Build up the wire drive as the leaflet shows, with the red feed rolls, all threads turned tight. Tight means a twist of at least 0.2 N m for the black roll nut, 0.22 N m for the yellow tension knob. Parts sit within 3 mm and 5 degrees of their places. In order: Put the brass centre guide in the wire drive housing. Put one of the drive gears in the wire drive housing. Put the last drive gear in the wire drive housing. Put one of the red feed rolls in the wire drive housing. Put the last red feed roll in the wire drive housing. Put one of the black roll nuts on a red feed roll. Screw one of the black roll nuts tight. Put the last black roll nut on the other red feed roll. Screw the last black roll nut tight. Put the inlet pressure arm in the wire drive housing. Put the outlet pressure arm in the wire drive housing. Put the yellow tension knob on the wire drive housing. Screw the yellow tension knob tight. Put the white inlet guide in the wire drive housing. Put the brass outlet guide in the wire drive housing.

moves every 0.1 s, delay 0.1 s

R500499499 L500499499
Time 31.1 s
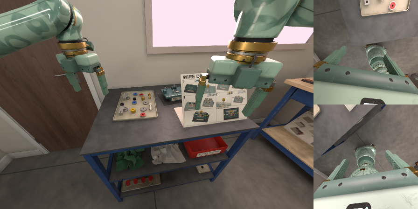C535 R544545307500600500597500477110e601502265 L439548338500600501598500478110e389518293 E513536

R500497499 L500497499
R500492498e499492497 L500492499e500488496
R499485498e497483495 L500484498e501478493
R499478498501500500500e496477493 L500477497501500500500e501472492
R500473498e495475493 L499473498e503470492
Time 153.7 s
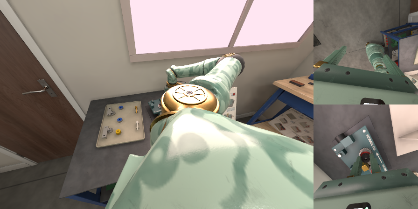C542 R526626397501600500497500400024e568541348 L377544177499600500527500596110e428508129 E426542

R500500502501556500500e502510498
R501500501501556500500
R501500501501557500500e504512495
R501500501501557500500
R501500501500556501500e502512497
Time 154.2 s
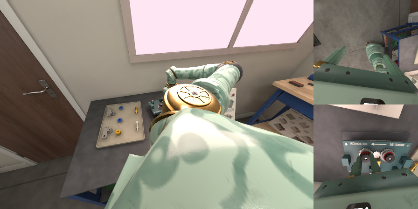C542 R525627397501600499413500450024e570547346 L377545177499600500527500596110e428509129 E426542

R501500501500556501500
R501500500500556500500e502515495
R501500500501556500500
R501500500501556500500
R501500500500556500500e501515495
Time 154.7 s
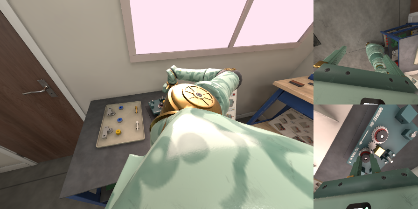C542 R525627397500600499412500547024e571553344 L377545177499600500527500596110e428508129 E426542

R500500500500556501500
R500500500500556501500e500518494
R500500500500556501500
R500500500500555501500
R499500500500555501500
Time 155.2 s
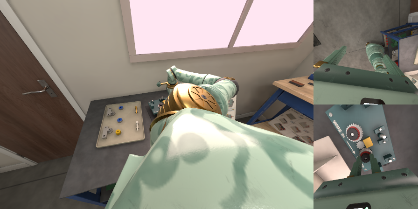C542 R525627397500600500495500600024e571562342 L377545177499600500527500596110e428508129 E426542

R499500500500556501500
R499500500500556501500
R499500500500552501500
R499500500500532501500
R499500500500512501500
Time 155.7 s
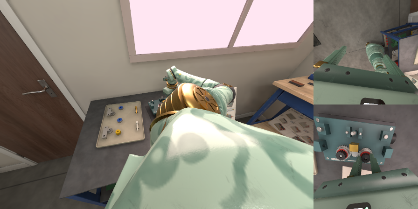C542 R525627397500600500581500558024e569568340 L377545177499600500527500596110e428509129 E426542

hold
hold
R499500500500499500511
hold
hold
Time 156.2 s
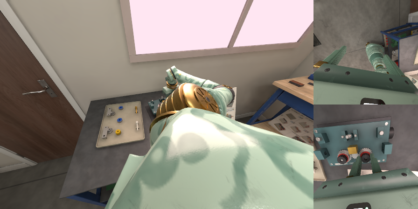C542 R525627397500600500587500549035e569569340 L377545177499600500527500596110e428509129 E426542

R500499500
R500499500500497501500
R501499500500478500500
R502499499500458500500e504488502
R501499499500449500500
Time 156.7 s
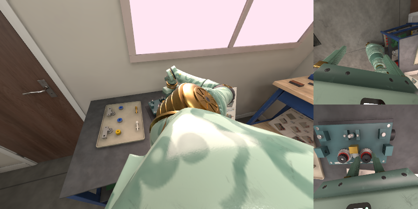C542 R525627397500600500580500560035e570567340 L377545177499600500527500596110e428509129 E426542

R501499499500447500500
R501498500500446499500e502484504
R501498500500446500500
R500499500500447500500
R501500500500447500500e500487504
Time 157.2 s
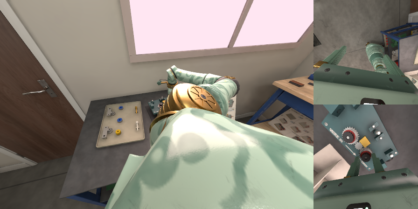C542 R525627397500600499496501600035e571559342 L377545177499600500527500596110e428509129 E426542

R501500500501447500500
R501500500501446500500
R500499500500447500500e498487505
R500499501500447500500
R500500501500447500500e498490503
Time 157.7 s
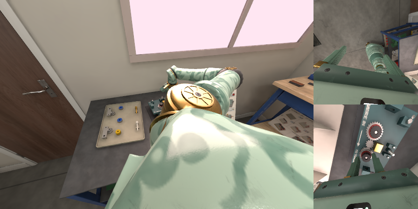C542 R526626397500600499415500553035e571551344 L377545177499600500527500596110e428509129 E426542

R500500500500446499500
R500499500500446500500e498491503
R500499500500447500500
R500500501500447500500
R500500500501446500500e499492501
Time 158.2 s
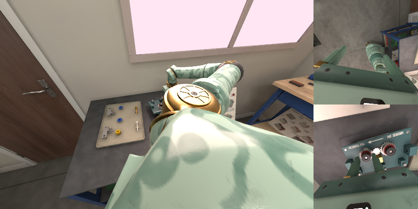C542 R526626397501600499409500459035e569546346 L377545177499600500527500596110e428509129 E426542

R500500500500446500500
R500499500500447500500e498493502
R499499500500447500500
R500500500500449500500e498494502
R500501500500462500500
